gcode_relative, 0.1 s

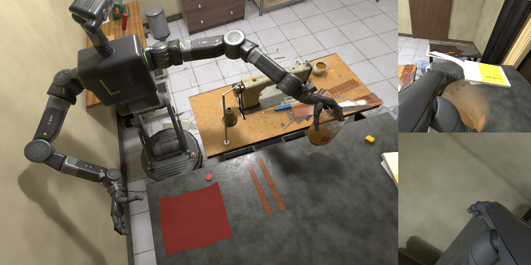R 625 -63 165, 59 81 7, 81 -59 3, 96, tips 15 -22 117, 21 115 118, 4 116 120, -13 117 116, -28 114 96. L 524 784 245, 76 5 -65, 7 -100 0, 89, tips 15 5 125, 21 -100 126, 4 -100 126, -13 -98 123, -27 -96 107. Camera 862 275 1039, -51 1 -86, 25 96 -14

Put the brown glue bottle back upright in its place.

T2 G91 G1 X-2.2 Y7.0 Z-15.3 A0.0 B0.0 C0.0 S73.9
